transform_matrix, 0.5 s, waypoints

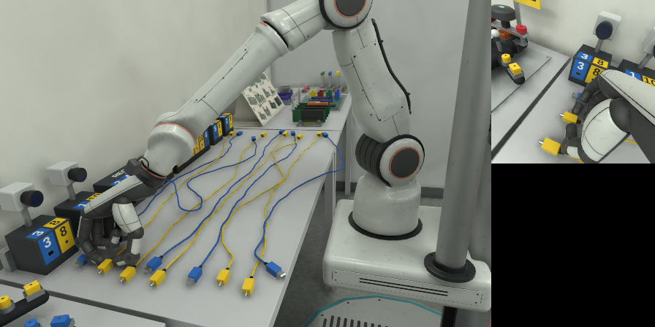R 580 377 2, -5 36 -93, 100 7 -3, 8, tips 24 46 155, 25 87 157, 9 62 105, -14 57 93, -30 55 84. Base. Camera 86 826 429, 35 -87 -36, -94 -34 -8
matrix: -0.058 0.997 -0.054 0.580 0.930 0.074 0.361 0.377 0.364 -0.030 -0.931 0.002; gripper: 0.008; thumb: 0.024 0.046 0.155; index: 0.025 0.087 0.157; middle: 0.009 0.062 0.105; ring: -0.014 0.057 0.093; little: -0.030 0.055 0.084
base: 0.000 0.000 0.000

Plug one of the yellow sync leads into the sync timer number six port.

matrix: -0.216 0.966 -0.144 0.576 0.902 0.254 0.349 0.378 0.374 -0.054 -0.926 -0.001; index: 0.025 0.088 0.156; little: -0.030 0.056 0.084
